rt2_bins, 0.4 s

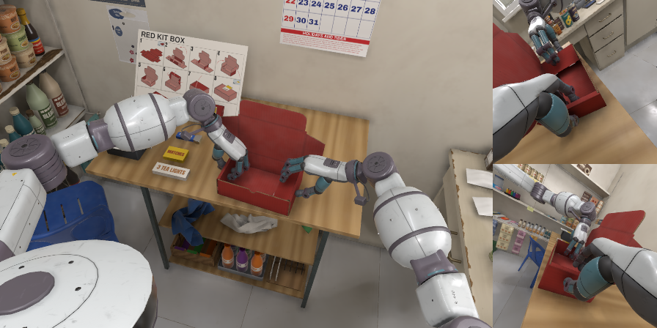R 807 -213 879, 1 46 -89, 25 86 44, 40, tips 36 44 150, 31 106 155, 11 105 157. L 832 18 846, 0 11 -99, -1 99 11, 3, tips 18 -49 149, 37 -70 148, 7 -74 150. Base. Camera 75 -253 1720, 67 18 -72, 28 -96 2

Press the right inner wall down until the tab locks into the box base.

0 129 131 124 90 119 153 171 128 128 128 128 128 128 128 128 128 128 128 128 128 128 128 255 128 128 128 128 128 128 128 128 128 128 128 128
